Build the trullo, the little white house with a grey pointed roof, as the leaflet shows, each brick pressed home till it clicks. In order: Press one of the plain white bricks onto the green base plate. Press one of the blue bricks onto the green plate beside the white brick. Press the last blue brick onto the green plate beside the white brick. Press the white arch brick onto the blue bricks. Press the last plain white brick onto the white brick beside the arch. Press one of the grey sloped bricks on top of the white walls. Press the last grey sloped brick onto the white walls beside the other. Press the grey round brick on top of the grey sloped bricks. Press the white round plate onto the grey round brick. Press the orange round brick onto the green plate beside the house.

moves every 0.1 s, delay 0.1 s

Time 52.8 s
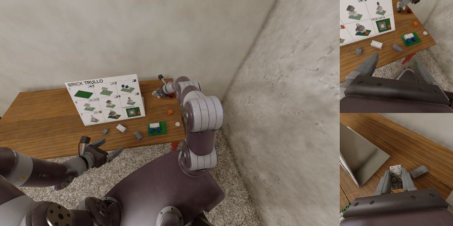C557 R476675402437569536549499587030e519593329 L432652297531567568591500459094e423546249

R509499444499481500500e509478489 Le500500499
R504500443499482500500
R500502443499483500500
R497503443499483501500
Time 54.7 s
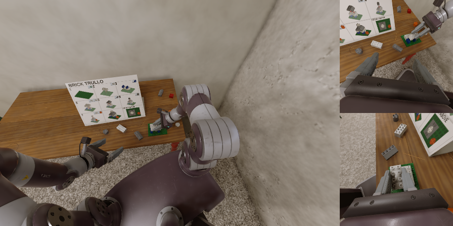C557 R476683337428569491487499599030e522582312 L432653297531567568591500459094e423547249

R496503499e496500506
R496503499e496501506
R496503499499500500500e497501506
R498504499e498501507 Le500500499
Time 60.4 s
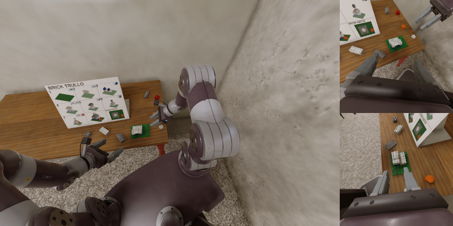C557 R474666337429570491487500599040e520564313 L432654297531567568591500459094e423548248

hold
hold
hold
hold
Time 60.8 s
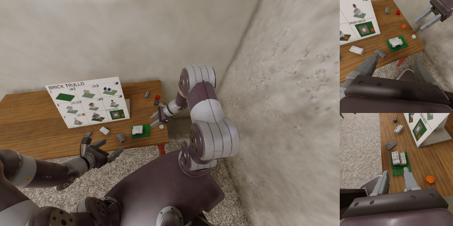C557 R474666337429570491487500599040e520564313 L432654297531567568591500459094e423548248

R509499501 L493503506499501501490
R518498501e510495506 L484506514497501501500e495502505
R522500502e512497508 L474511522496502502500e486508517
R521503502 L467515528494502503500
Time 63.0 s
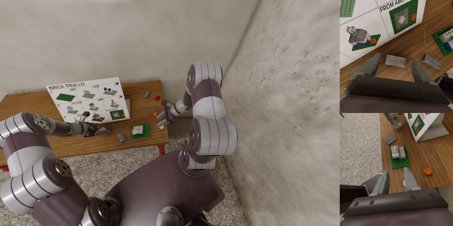C557 R483667338429570491487500599040e526564315 L391687337527585546586500449084e400581281

L505517505500502500500
L504519504
L501517501
L500510499
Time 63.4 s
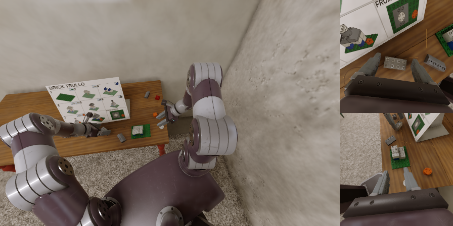C557 R483667338429570491487500599040e526563315 L393693338528585545585500447084e399586283

L500503499501500500500
hold
hold
L500500499500500500460
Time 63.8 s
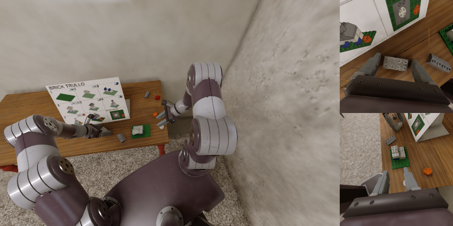C557 R483667338429570491487500599040e526564315 L393695338528585545585500447084e399588284

L500500499500500500460
L500500499500500500460
L500500500500500500490
L501498500500500500490
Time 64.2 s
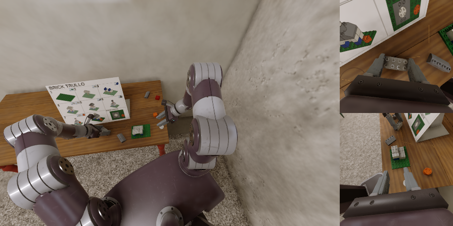C557 R483667338429570491487500599040e526564315 L393695338528585545585500447062e399588284

L501491500500500500490
L502483499500499500500
L509474500500497500500
L519470501500494500500
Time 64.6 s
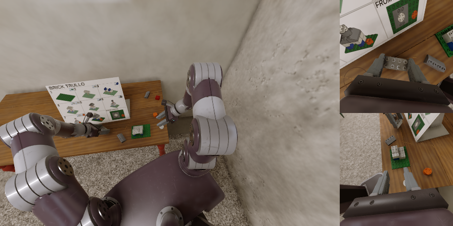C557 R483667338429570491487500599040e526564315 L393690338527585546586500448062e400585283

L531472503500489500500
L540477504500486499500
L545482504500485499500
L546485504500484500500
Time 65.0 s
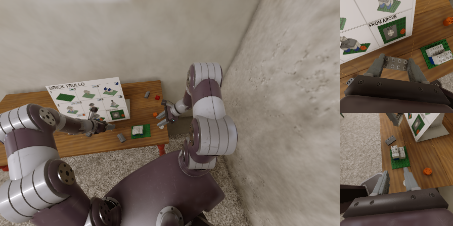C557 R483667338429570491487500599040e526564315 L407679340519585550593500464062e411572281

L547488504500483500500
L548490504500483499500
L548494503500483499500
L546498503500483500500
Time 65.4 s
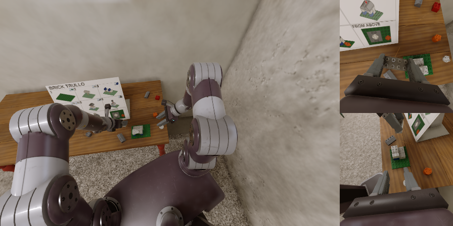C557 R483667338429570491487500599040e526564315 L427674342506585553599501489062e430566278

L540502502500486499500
L535506499499488498500
Re500500501 L528509498499490499500e517532475
Re500500502 L518513498500494499500e510521491
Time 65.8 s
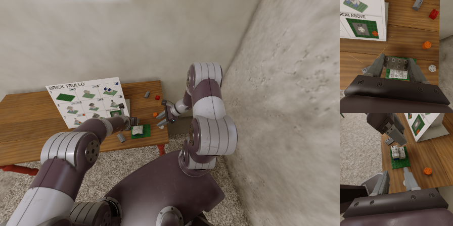C557 R483667338429570491487500599040e526563315 L444675343495585553600500509062e445575266

L509514500500497499500
L503508500500499500500e502504504
L500503499
L500501499
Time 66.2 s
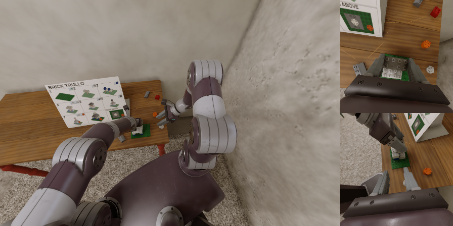C557 R483666338429570491487500599040e526562316 L447678343493585552599500513062e448580264

hold
hold
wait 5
L499501499
hold
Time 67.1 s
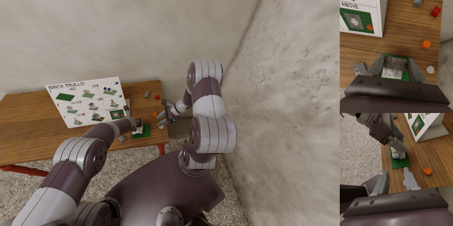C557 R483666338429570491487500599040e526562316 L447678343493585552599500513062e448580264

hold
hold
Le500498502
Re500502496 Le501494506
Re500502494 Le501491509
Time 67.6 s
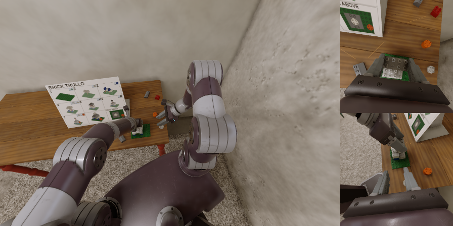C557 R483666338429570491487500599040e526562316 L447679343493585552599500513062e448580265

hold
hold
hold
hold
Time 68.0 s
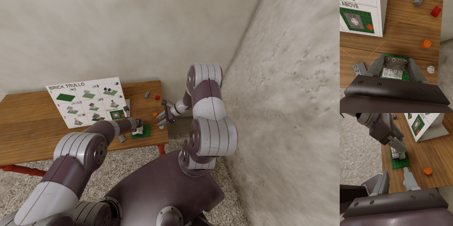C557 R483667338429570491487500599040e526564315 L447679343493585552599500513062e448579267

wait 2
L499506499
L498512499
L498515499
L499514499
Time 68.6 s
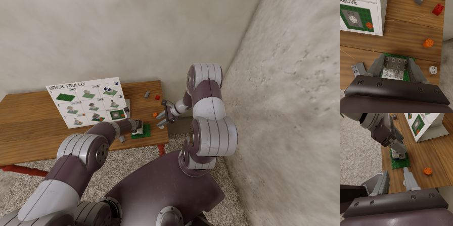C557 R483667338429570491487500599040e526564315 L447683343493585552599500513062e448581267

L499513499
L500511499
L500508499
L500505498500500501500
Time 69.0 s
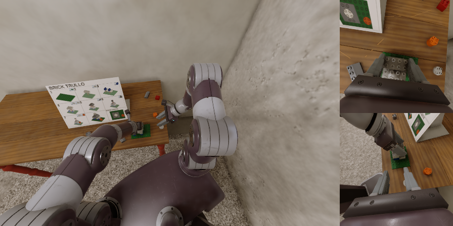C557 R483667338429570491487500599040e526564315 L446688343493585552599500513062e448586267

L500503499500500503500
L500503499500500504500
L500504499501500501500
L500505498503500498500e498501500
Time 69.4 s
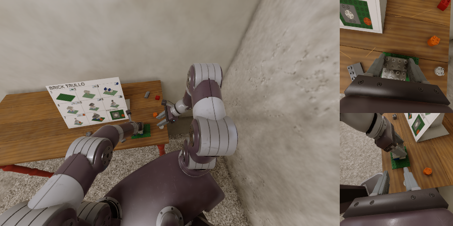C557 R483667338429570491487500599040e525564315 L446688343490584553599503513062e448587268

Re500499502 L499505498501500496500
L499506499497500496500
L499506501494500498500
L500507500494500501500
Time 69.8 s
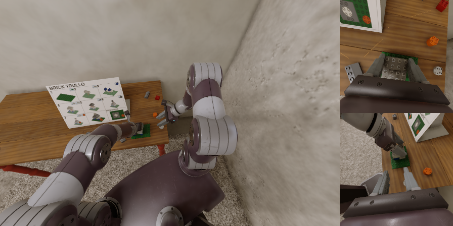C557 R483667338429570491487500599040e525564316 L446689343495585553599498513062e447586269

L500509499498500503500
L500511498502500502500e502510499
L500511498
L500512498
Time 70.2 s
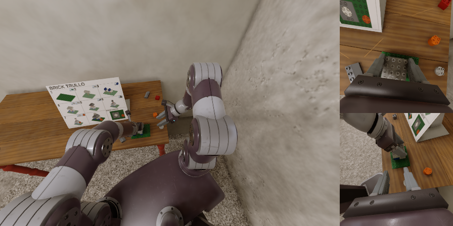C557 R483667338429570491487500599040e525564316 L446689343492584553599501513062e448585273

L500513498
hold
L500511498
L500508498
L500505498499500500500
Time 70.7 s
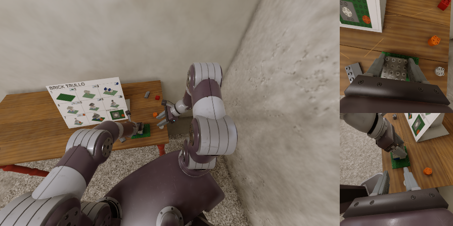C557 R483667338429570491487500599040e525564316 L446689343492584553599501513062e448585273

L500503498
hold
hold
L500503499499500500511
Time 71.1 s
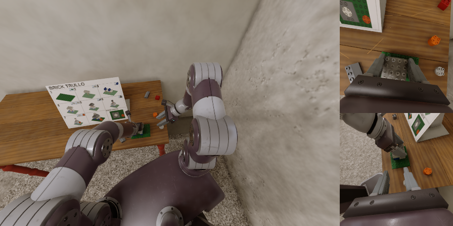C557 R483667338429570491487500599040e526563315 L446689343492584553599501513062e448584272

hold
hold
hold
L500498498
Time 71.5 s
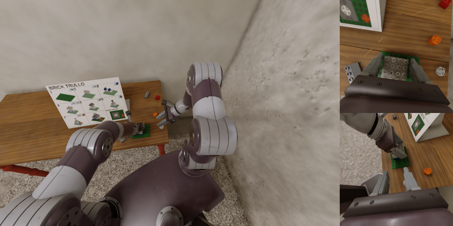C557 R483667338429570491487500599040e526563315 L447690343492585553599501513073e448585272

L499490496
L497481494
L485475491
L471473489
